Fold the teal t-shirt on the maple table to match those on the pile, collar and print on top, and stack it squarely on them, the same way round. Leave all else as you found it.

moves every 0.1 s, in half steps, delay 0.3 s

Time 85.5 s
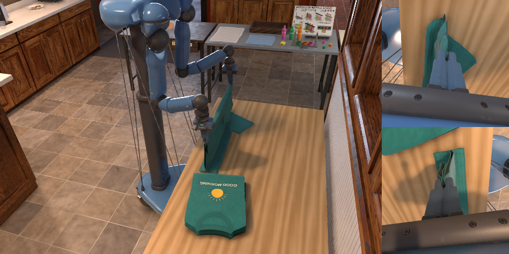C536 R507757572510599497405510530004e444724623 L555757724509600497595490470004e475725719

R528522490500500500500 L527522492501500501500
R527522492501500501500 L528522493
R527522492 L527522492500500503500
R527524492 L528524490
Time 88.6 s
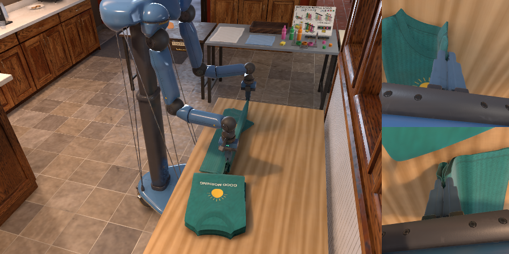C536 R534783563502600500405502530004e466726607 L583783715502600500595498470004e502726719

Re506538497 Le506538500
Re506538497 Le506538500
Re507536495 Le508536500
Re507534495 Le508534500
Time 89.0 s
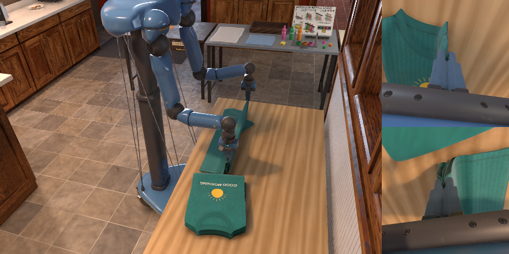C536 R534783563502600500405502530004e466734607 L583783715502600500595498470004e502734719

Re507532495 Le508532500
Re507528495 L500500500e508528500
Re506522497 Le506522500
hold
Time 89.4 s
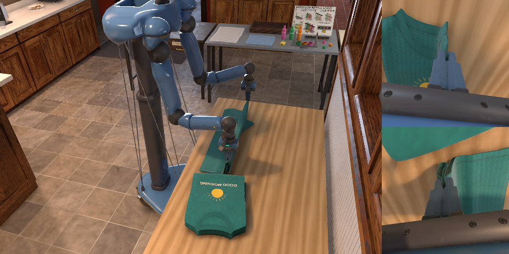C536 R534783563502600499405502530004e468742606 L583783715502600500595498470004e504742719

R499502499e501508499 Le503508500
hold
R499500501
hold
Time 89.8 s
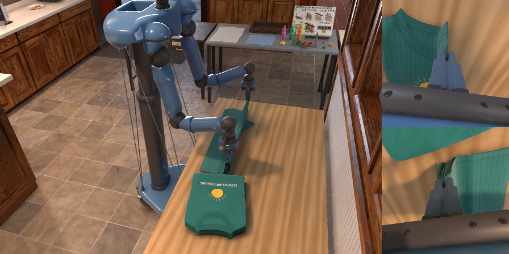C536 R534783563502600500405502530004e468745606 L583783715502600500595498470004e504745719

hold
hold
hold
hold
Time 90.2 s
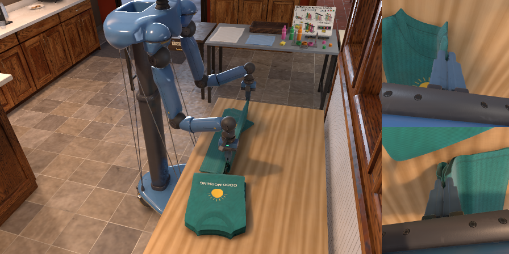C536 R534783563502600500405502530004e468745606 L583783715502600500595498470004e505745719

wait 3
R504504498 L504506498
R508510497500500503500 L508510497500500503500
R511514497 L511512497
R515516495500500503500 L514514497500500503500
R517516494500500503500 L517518496502500504500
R517518494502500504500 L518520495
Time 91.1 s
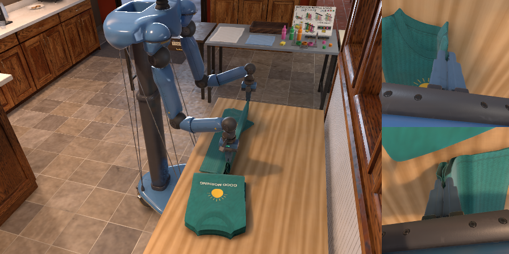C536 R535785563501600500405501530004e470745605 L584784715501600500595499470004e506745719

R520520493502500504500 L520520493503500503500
R522522493502500504500 L522520493502500504500
R522524493502500504500 L522522493502500504500
R524522492502500504500 L525524493502500504500
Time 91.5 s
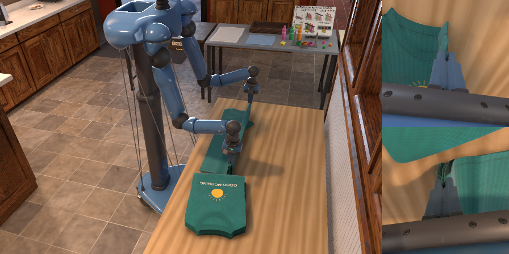C536 R539789562498600501405498530004e474743603 L588789714498600501595502470004e511743718

R524522492502500504500 L525524493502500504500
R524524492502500504500 L524524492502500504500
R524524492500500506500 L524524492502500504500
R524524492500500506500 L524524492502500504500
